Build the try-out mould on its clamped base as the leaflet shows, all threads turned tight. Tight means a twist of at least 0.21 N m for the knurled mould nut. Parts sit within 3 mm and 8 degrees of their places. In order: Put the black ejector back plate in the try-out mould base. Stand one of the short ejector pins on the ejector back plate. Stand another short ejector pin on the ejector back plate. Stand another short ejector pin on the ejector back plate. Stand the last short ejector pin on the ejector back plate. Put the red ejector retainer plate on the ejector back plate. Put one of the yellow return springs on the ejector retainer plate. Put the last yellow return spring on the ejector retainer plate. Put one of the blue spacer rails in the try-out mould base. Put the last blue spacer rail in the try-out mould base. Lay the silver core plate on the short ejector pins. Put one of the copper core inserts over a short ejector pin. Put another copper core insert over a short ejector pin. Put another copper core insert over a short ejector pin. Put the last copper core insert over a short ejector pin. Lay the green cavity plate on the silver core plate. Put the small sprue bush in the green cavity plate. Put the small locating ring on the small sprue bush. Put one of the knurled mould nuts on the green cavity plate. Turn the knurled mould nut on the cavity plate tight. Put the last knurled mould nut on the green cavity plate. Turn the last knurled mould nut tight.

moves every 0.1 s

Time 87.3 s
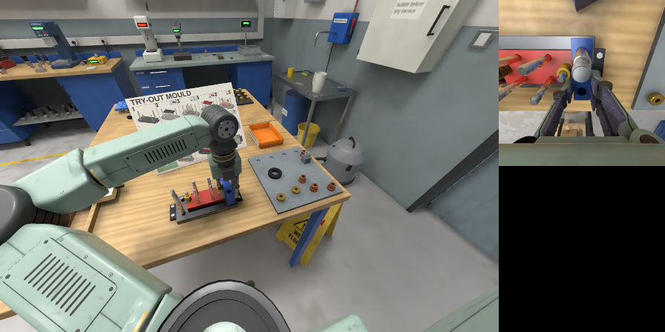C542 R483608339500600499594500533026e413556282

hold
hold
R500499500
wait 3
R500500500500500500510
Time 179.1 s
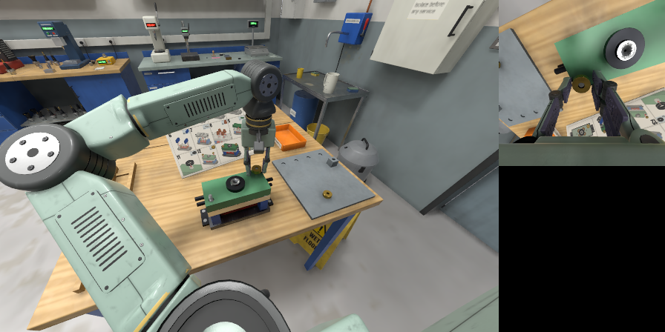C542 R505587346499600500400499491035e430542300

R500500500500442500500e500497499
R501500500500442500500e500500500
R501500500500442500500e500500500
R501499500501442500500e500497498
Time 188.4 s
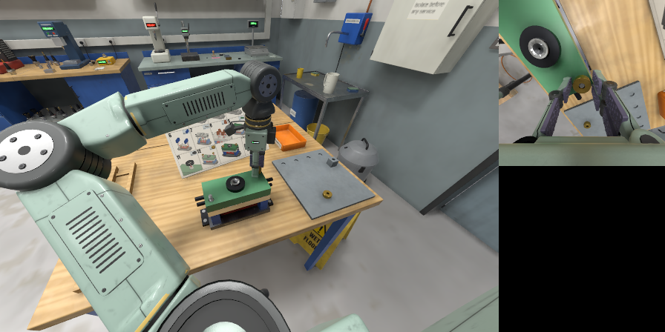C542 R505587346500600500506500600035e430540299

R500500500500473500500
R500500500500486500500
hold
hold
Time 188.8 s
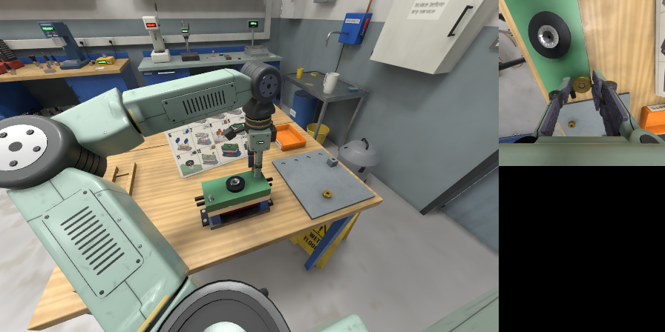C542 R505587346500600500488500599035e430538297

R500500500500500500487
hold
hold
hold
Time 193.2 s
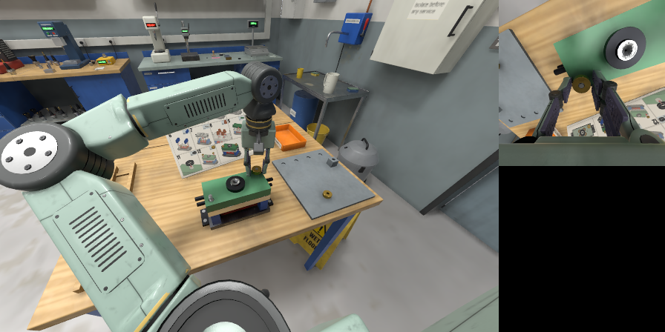C542 R505588346499600500400499492035e430542299

R500500500500441500500e500503502
R501500501500441499500e499504502
R501500501500441500500e500500500
R500499500500440500500e500500500
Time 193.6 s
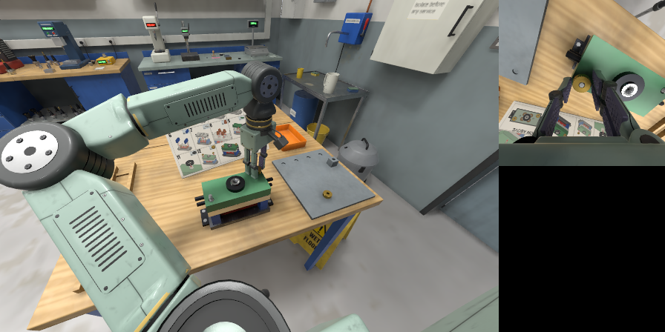C542 R506588346500600500431500427035e430541299

R500500500500441500500e500498499
R500500501500441500500e499500500
R500500500500441500500e500498499
R500500500500441500500e500500500
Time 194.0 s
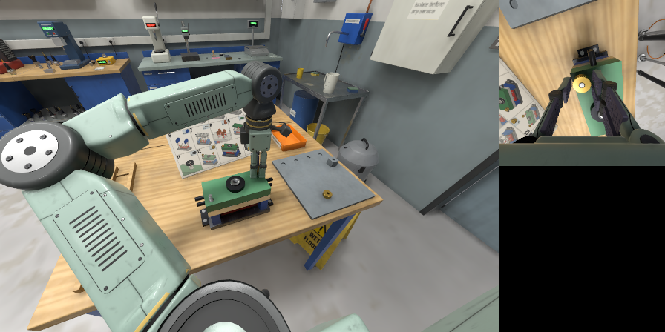C542 R506588346500600500518500402035e430541299

R500500500500442500500e499504502
R500500500500441500500e500502501
R500500501500442500500e500500500
R499500501500441500500e500499500
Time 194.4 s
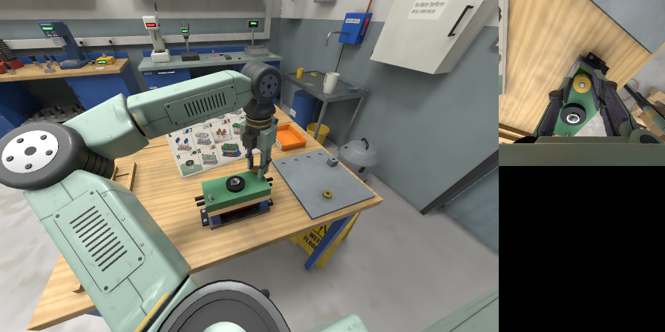C542 R506587347500600499585500447035e430541300

R500500500500441500500e500498499
R499500500500441500500e500500500
R499500500500441500500e500498499
R500500500500441500500e500499500
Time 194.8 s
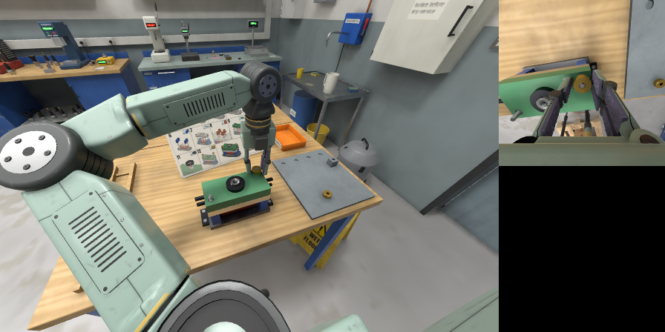C542 R505588347500600500596500527035e430541299

R500500500500440501500e500503502
R500500499500441500500e500502501
R499500500500442500500e499500500
R499500499500440500500e500494496
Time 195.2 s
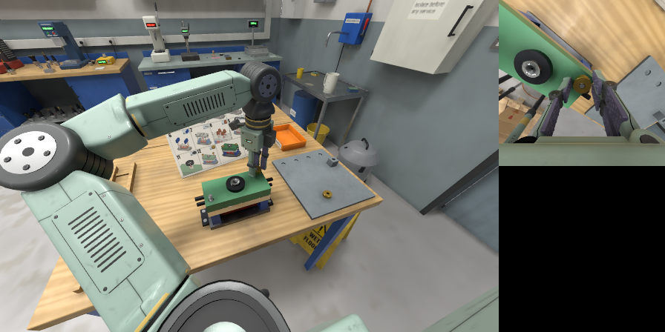C542 R505587346500600500544500590035e429541299

R500500499500444500500e501496498
R500500500500456500500e501495498
R500500500500472500500
R500500500500486500500
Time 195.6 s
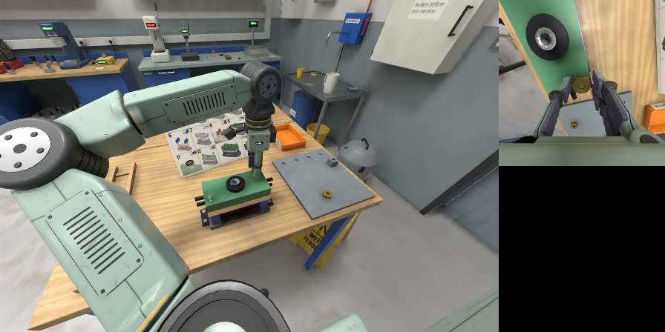C542 R505588346500600500489500599035e430539298

hold
hold
hold
R500500500500500500487
hold
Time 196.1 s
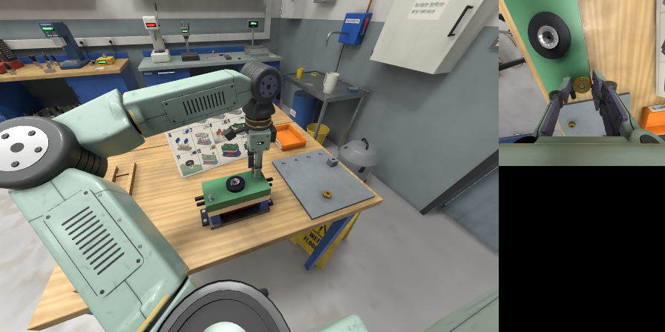C542 R505588346500600500488500599033e430538297

hold
hold
hold
hold
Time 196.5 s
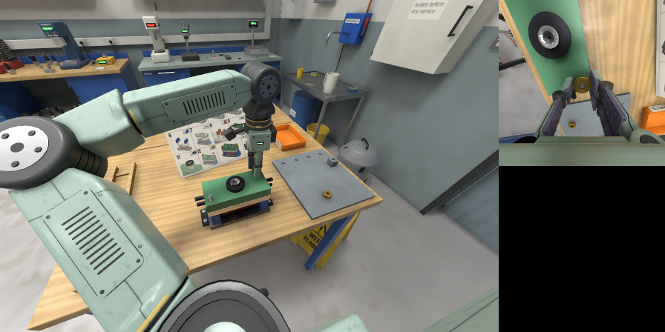C542 R505588346500600500488500599027e430538297

R500500501500513500494
R500500501500535500500
R500500501500552500500e497526515
R500500501500558500500
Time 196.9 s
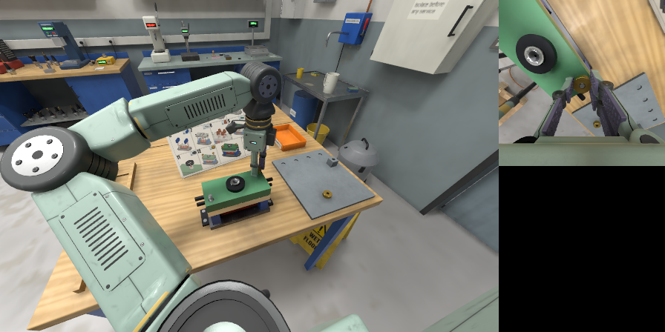C542 R505588346500600500539501592027e429544301

R500500501500559500500e499521512
R501500500500558500500e500511506
R501500500500558500500e500505503
R501500500500559500500e500503502
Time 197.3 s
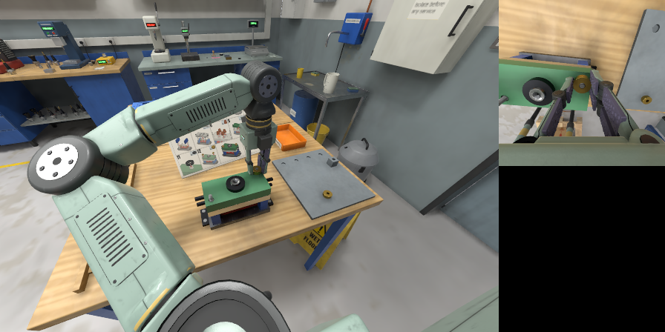C542 R505588347499600500595501533027e429550304

R501500500500558500500e500498499
R500500499499558500500e500500500
R500500499499558500500e499499499
R500500499499560500500e500498499
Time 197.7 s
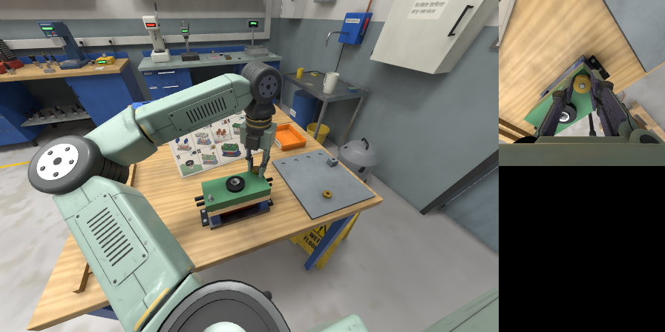C542 R505588347500600500588500452027e429550304

R500500499500559500500e500500500
R500500499500558500500e500499499
R500500499500558500500e499503501
R499500499500559500500e500501500
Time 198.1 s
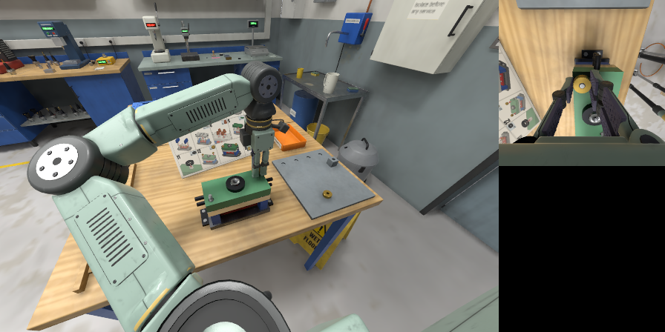C542 R506588346500600500522500403027e429550304

R499500499500559500500e499503501
R499500499500558501500e500498499
R499500499500559501500e500498500
R499500499500559501500e500499500
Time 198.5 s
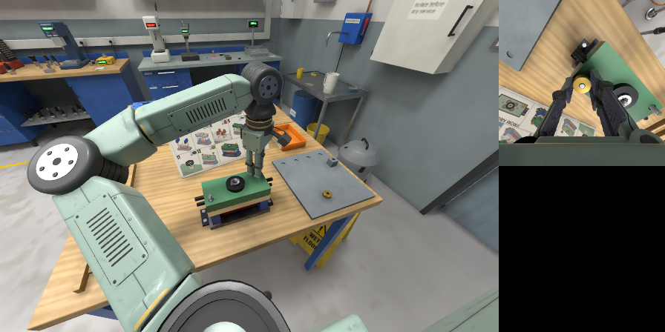C542 R506588346500600500443500418027e429550304

R498500499500559500500e499498498
R498500500500558500500e500500500
R498500500500558501500e500498499
R498500500500559501500e500498499
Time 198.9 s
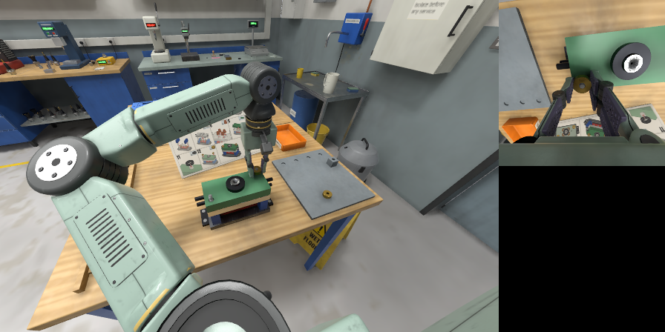C542 R506588346500600500401500488027e429550304

R498500500500558501500e500499500
R498500501500558501500e500507504
R499500501500550500500e500501501
R499500501500536500500
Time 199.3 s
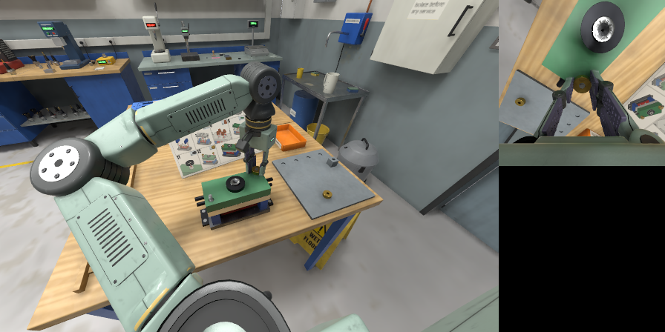C542 R505588346500600499419501559027e429551304

R499500501500520500510e500499500
R499500501500509500508
hold
hold
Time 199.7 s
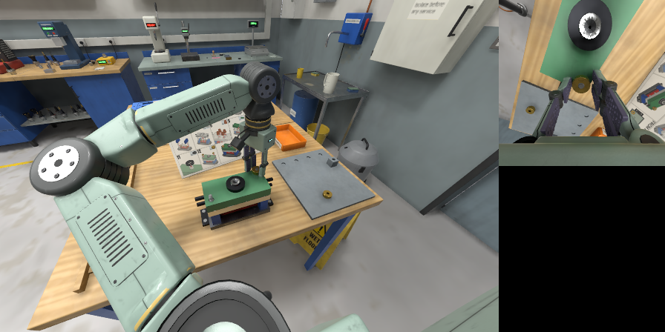C542 R505588346500600499427501569035e429551304

R501500500501488500500
R501500500501466500500
R500500499500450500500
R500500499500443500500e502472485
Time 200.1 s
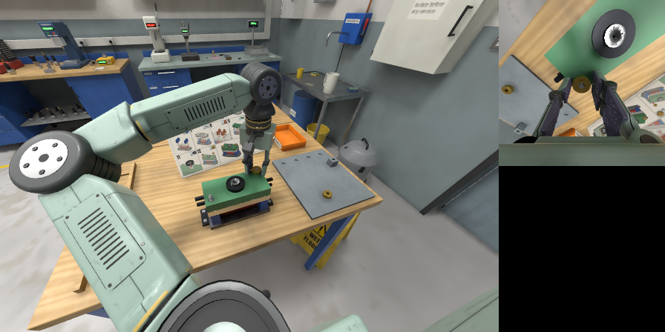C542 R505588346500600500403500524035e429546302

R500500500500443500500e502483491
R500499500500444500500e501492496
R500500500500444500500e500501501
R500500500500444500500e500500501
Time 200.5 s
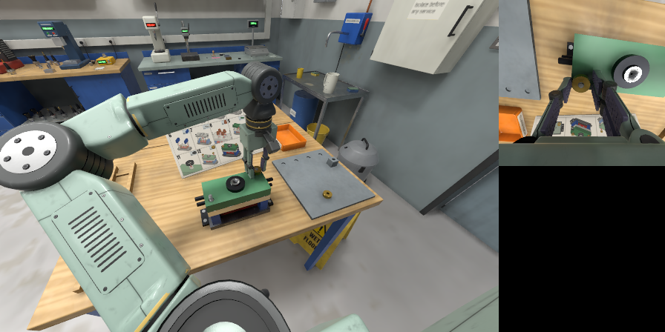C542 R505588346499600500416499446035e430541299

R501500500500443499500e500499500
R501500501500444500500e500501501
R500500501500443500500e500504503
R500500501500444500500e500502501
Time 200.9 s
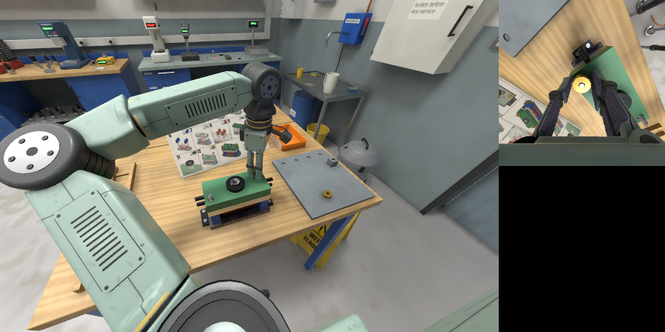C542 R506588346500600500479500402035e430542300

R500500500500444500500e499502501
R500500500500442500500e500499499
R500500500500444500500e500501501
R499500501500444500500e500500500
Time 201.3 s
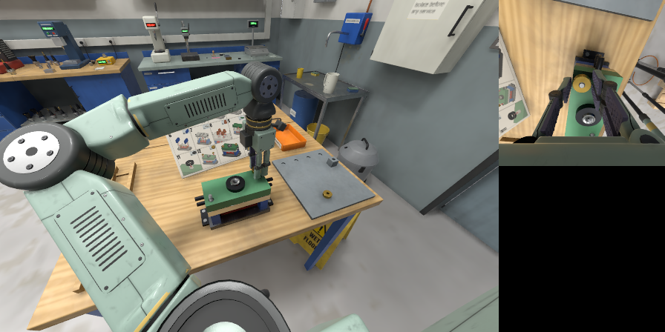C542 R506588346500600499556500417035e430542300

R500500500500443500500e500499500
R500500500500442500500e500501501
R500500500500444500500e500499499
R499500501500444500500e500501500
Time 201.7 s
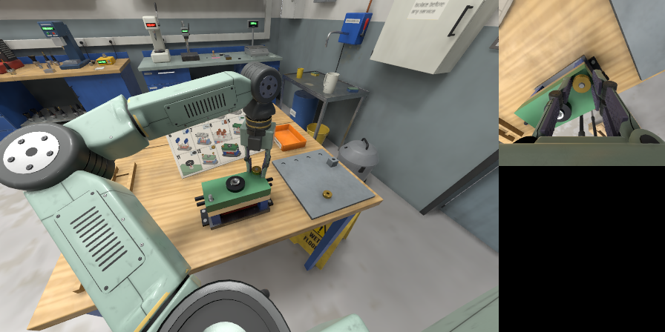C542 R505588346500600500599500484035e430542300

R499500500500444501500e500501501
R500500500500443500500e500500500
R500500500500443500500e500496498
R499500500500443500500e500498498
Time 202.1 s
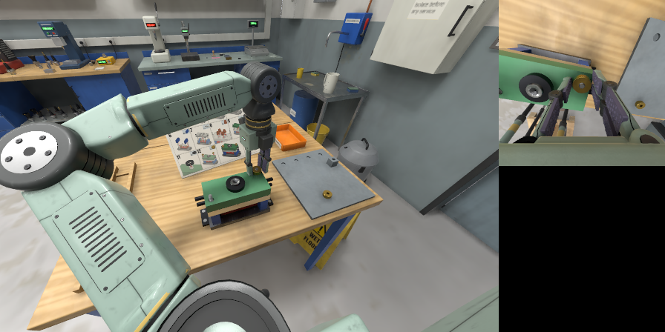C542 R505588347500600500580500560035e430541299

R499500499500442500500e499503501
R500500499500443500500e500498499
R500500500500452500500e500500501
R500500500500465500500e500501501
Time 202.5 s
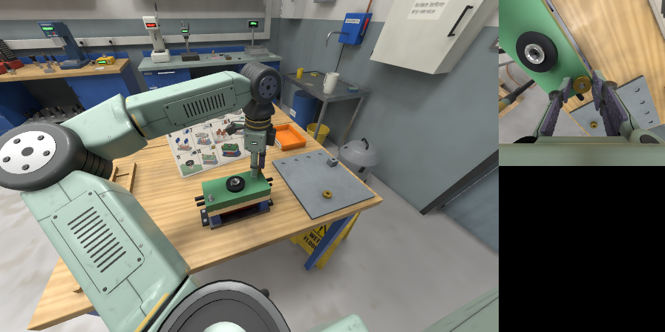C542 R505588346500600500519500598035e429541299

R500500500500480500500
hold
hold
hold
hold
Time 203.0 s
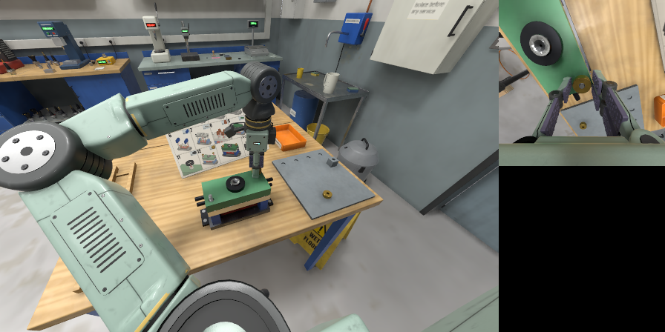C542 R505588346500600500507500600035e429541299

R500500500500500500481
hold
hold
hold
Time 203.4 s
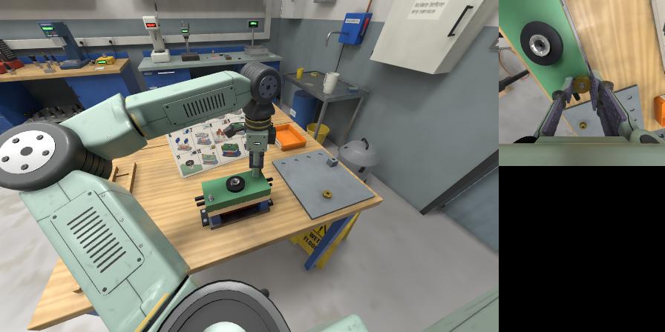C542 R505588346500600500507500600027e429541299

hold
hold
hold
hold
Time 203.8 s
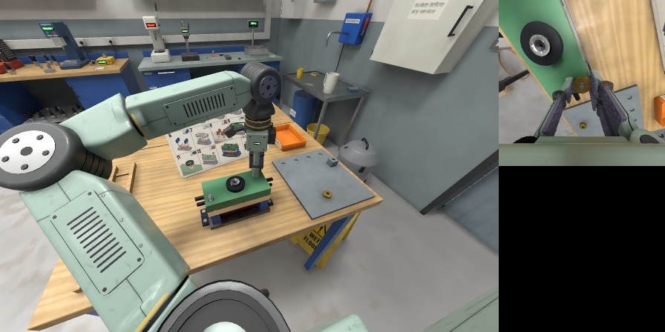C542 R505588346500600500507500600027e429541299

R500500500500512500500
R500500500500535500500
R501500500500552500500e498526515
R501500500500558500500
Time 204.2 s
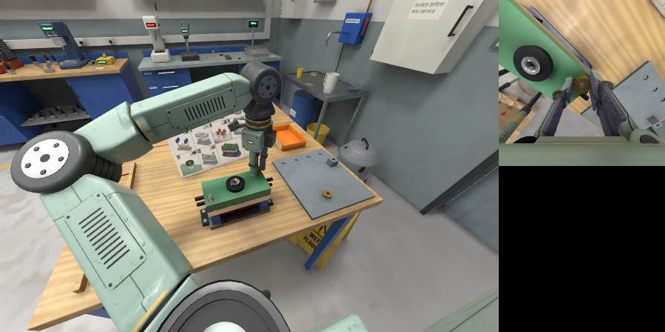C542 R505588346500600500555500584027e429546302

R501500500500559500500e500514508
R501500500500559500500e500502501
R500500499499558500500e500499500
R500500499499559500500e500497499
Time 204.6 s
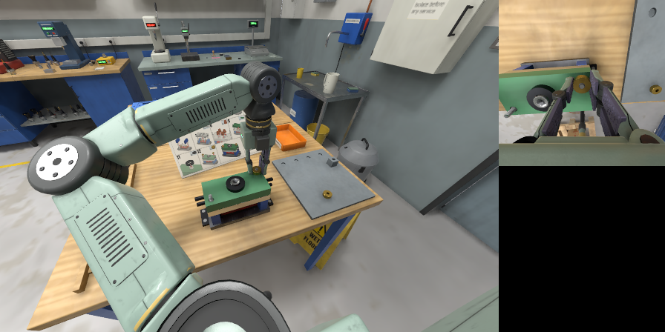C542 R505588347500600500599500516027e429550304

R500500499500559500500e500502501
R500500499500559500500e500500500
R500500499500559500500e500503502
R500500499500558500500e500498499
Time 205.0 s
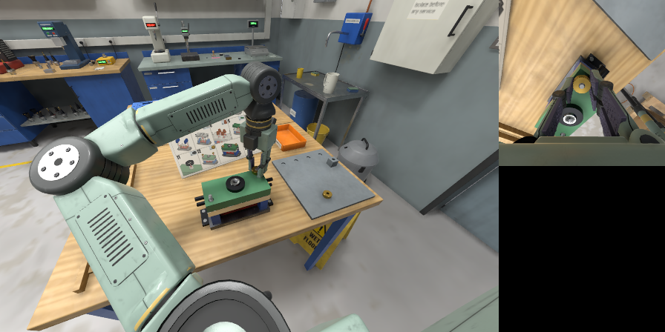C542 R506588347500600500577500436027e429550304

R499500499500558500500e500498499
R499500499500558501500e500499500
R499500499500559501500e500498499
R499500499500559500500e500500500
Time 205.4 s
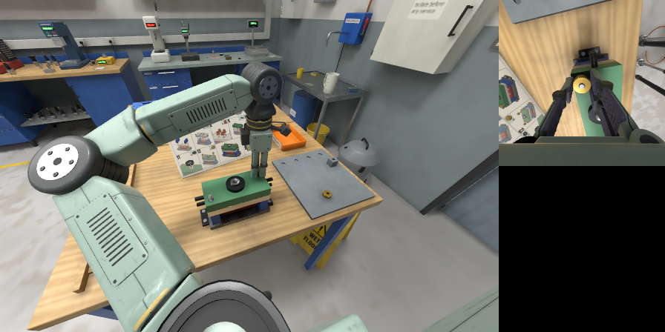C542 R506588346500600500505500400027e429550304

R498500499500549500500e500495497
R498500500500532501500e499494496
R498500500500519501500
R498500500500514500500
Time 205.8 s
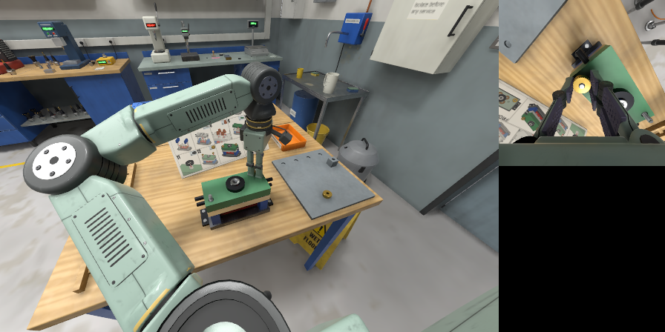C542 R506588346500600500462500408027e429549304

R498500500500514500500
R499500500500514501500
R499500500500514501500
R498500500500513500500e500500500
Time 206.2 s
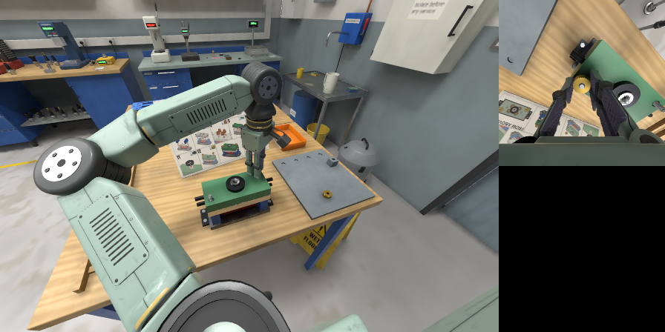C542 R506588346500600500444500417027e429551305

R498500500500514500500e499492495
R498500500500514500500e500491495
R498500500500514501500
R499500500500514501500
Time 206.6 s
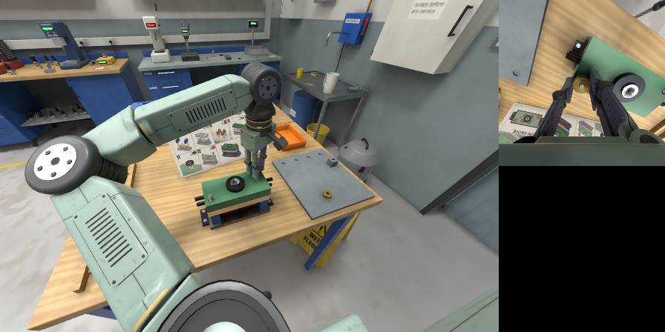C542 R506588346500600499429500430027e429549304

R499500500500512500500
R499500500500509500500
R499500501500507500500
R499500501500506501500
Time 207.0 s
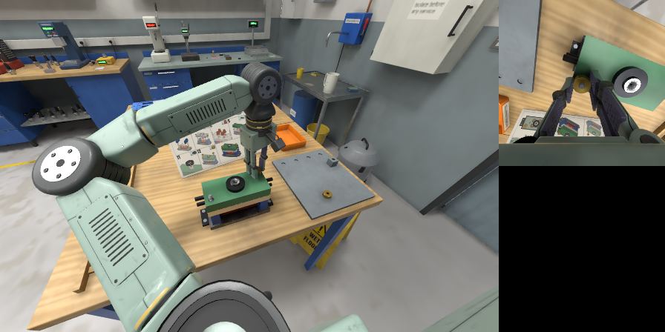C542 R506588346500600499421500439027e429551305

R499500501500505501500
R499500501501505500500
R499500501501505500500
R500500500500499500500
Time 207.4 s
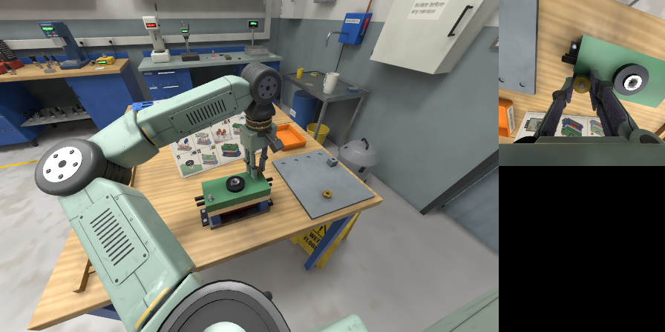C542 R506588346500600499418500443027e429552305

hold
hold
hold
hold
R500500500500499500510
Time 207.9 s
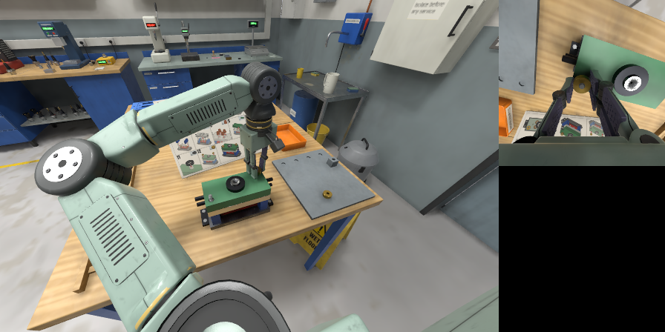C542 R506588346500600499419500442027e429552305

hold
hold
hold
R500496500
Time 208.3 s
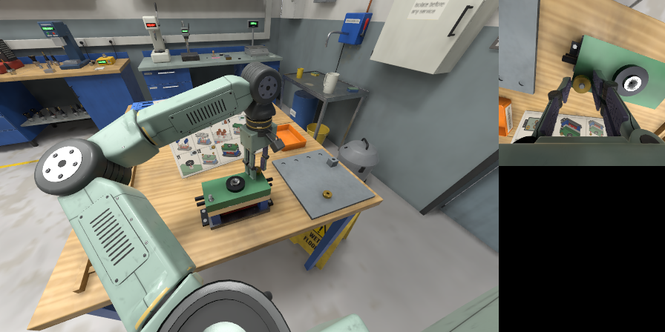C542 R506588346500600499419500441037e429552305

R500483500
R505473500500497500509
R522472500501487500500
R539480500501477500500
